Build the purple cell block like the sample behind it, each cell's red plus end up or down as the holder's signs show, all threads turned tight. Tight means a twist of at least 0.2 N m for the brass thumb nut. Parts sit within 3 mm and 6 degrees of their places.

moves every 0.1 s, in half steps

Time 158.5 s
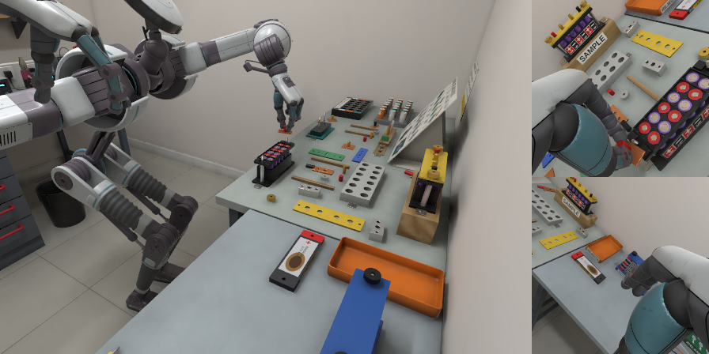C529 R425530376500600500598500481119t521486652i530630654m506630655e324560364 L519587503498600509433492574000t521455653i524428655m509444579e503525634

L493504458500556503500
L495512465499544504500
L498522475500530503500
L500528487499516502500
L498530496499506502500
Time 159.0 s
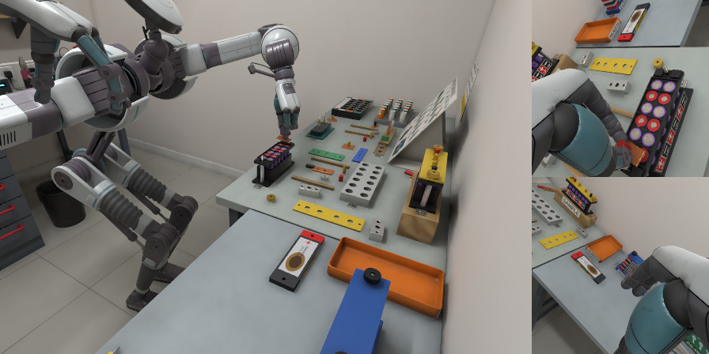C529 R425530376500600500598500481119t521486652i530630654m506630655e324560364 L518591495500599510464490593000t521455653i524428655m509444579e507530629

L500520500
hold
hold
hold
L500500500500498500500
L499500502498494499500
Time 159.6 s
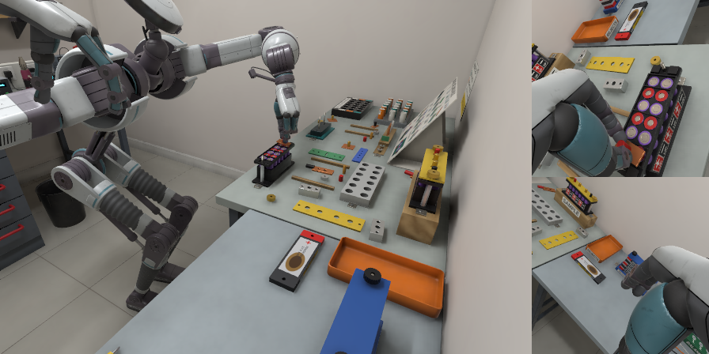C529 R425530376500600500598500481119t521486652i530630654m506630655e324560364 L518593495499600510463491593000t521455653i524428655m509444579e507531629

L499502502497490500500
L500502503497486500500e496494505
L502504501497486500500
L502502501
L500504500
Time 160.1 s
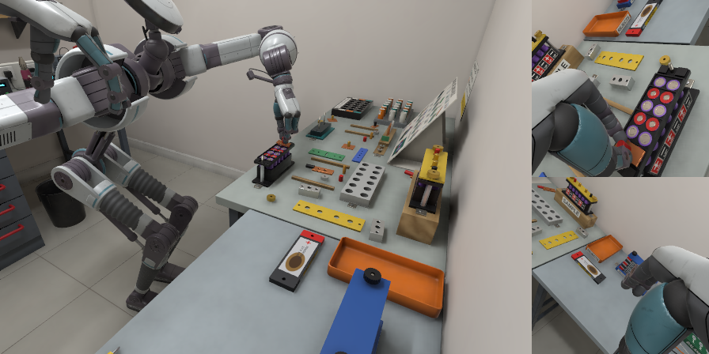C529 R425530376500600500598500481119t521486652i530630654m506630655e324560364 L518594495498600507455493589000t521455653i524428655m509444579e506531630

L501502498500498500500
L503502497
L501502496t504486496
L500502497496500499500
L500500503490500500500
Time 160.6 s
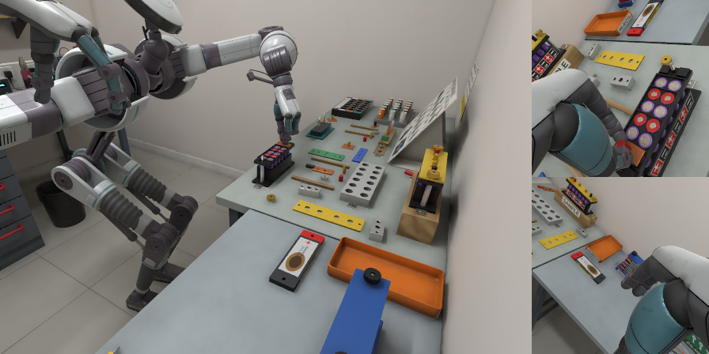C529 R425530376500600500598500481119t521486652i530630654m506630655e324560364 L518595494499600506454494588000t522455653i524428655m509444579e507532630

L499500507487502500500
L499502507486502498500
L499504504490500500500
L500504503
L500504500
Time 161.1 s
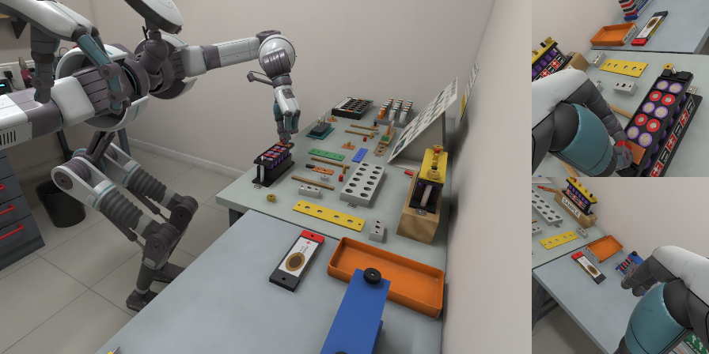C529 R425530376500600500598500481119t521486652i530630654m506630655e324560364 L518595495499600497454502589000t522455653i524428655m509444579e504536635

hold
hold
L500500500
L500496500
L500492500
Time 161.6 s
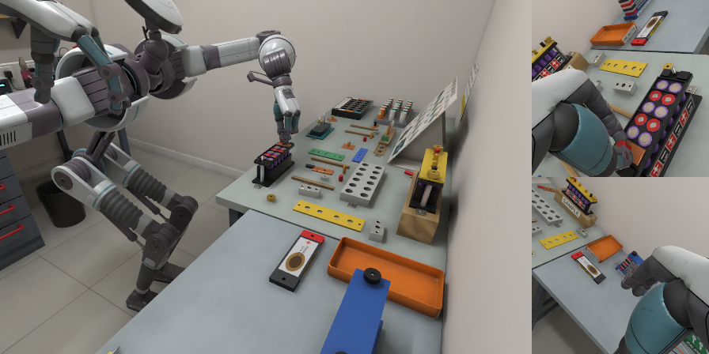C529 R425530376500600500598500481119t521486652i530630654m506630655e324560364 L518595495499600497454502589000t522455653i524428655m509444579e504536636

L500492500
hold
L500498500
hold
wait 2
L498500499503502500500
